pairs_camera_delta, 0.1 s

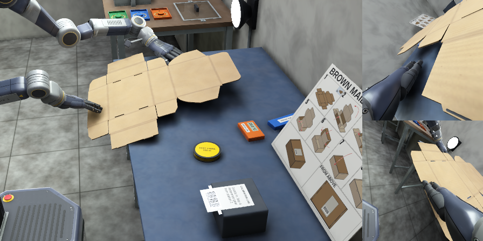R -370 8 1525, 0 83 56, 62 -44 65, 30, tips 55 104 75, 26 143 97, 5 154 101, -17 145 98, -40 121 88. L -48 -211 1866, 34 86 38, -71 -3 71, 29, tips 55 -104 75, 26 -143 97, 5 -153 102, -17 -145 97, -39 -121 88. Base. Camera 1638, 0 -83 -55

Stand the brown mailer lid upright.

R: position x=+0 y=+1 z=+0 rotation rx=-0.2 ry=-0.1 rz=+0.2 grip=-1 thumb thumb_x=+0 thumb_y=+0 thumb_z=+0 index index_x=+0 index_y=+0 index_z=+0 middle middle_x=+0 middle_y=-1 middle_z=+1 ring ring_x=+0 ring_y=+0 ring_z=+0 little little_x=+0 little_y=+2 little_z=-3 | L: position x=+12 y=+23 z=-35 rotation rx=-0.6 ry=+2.3 rz=+1.0 grip=-1 thumb thumb_x=+0 thumb_y=+0 thumb_z=+0 index index_x=+0 index_y=+0 index_z=+0 middle middle_x=+0 middle_y=+0 middle_z=+0 ring ring_x=+0 ring_y=+0 ring_z=+0 little little_x=+0 little_y=-2 little_z=-3 | base forward=+0 left=+0 turn_left=+0.0
